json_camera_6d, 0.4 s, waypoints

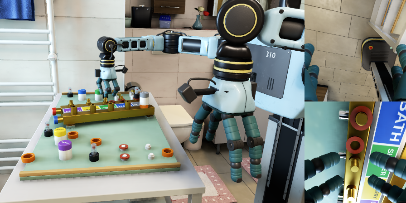R -193 -21 1163, -4 95 31, 49 28 -82, 34, tips 19 -25 110, 19 25 110, -19 25 111, -19 -25 110. L 122 88 472, -4 95 31, -36 -30 88, 112, tips 19 66 131, 19 -66 131, -19 -66 131, -19 66 131. Base. Camera 432, 4 -95 -31
{"right": {"position": [-0.193, -0.021, 1.163], "rotation": [0.870, -0.119, 0.478, 0.491, 0.285, -0.823], "gripper": 0.034, "thumb": [0.019, -0.025, 0.110], "index": [0.019, 0.025, 0.110], "middle": [-0.019, 0.025, 0.111], "ring": [-0.019, -0.025, 0.110]}, "left": {"position": [0.122, 0.088, 0.472], "rotation": [-0.934, 0.075, -0.349, -0.355, -0.303, 0.884], "gripper": 0.112, "thumb": [0.019, 0.066, 0.131], "index": [0.019, -0.066, 0.131], "middle": [-0.019, -0.066, 0.131], "ring": [-0.019, 0.066, 0.131]}, "base": [0.000, 0.000, 0.000]}

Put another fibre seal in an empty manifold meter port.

{"right": {"position": [-0.193, -0.010, 1.167], "rotation": [0.870, -0.118, 0.478, 0.491, 0.285, -0.823], "gripper": 0.036, "thumb": [0.019, -0.026, 0.111], "index": [0.019, 0.026, 0.110], "middle": [-0.019, 0.026, 0.111], "ring": [-0.019, -0.026, 0.110]}, "left": {"position": [0.122, 0.088, 0.471], "rotation": [-0.934, 0.075, -0.349, -0.355, -0.303, 0.884], "gripper": 0.112, "thumb": [0.019, 0.066, 0.131], "index": [0.019, -0.066, 0.131], "middle": [-0.019, -0.066, 0.131], "ring": [-0.019, 0.066, 0.131]}, "base": [0.000, 0.000, 0.000]}
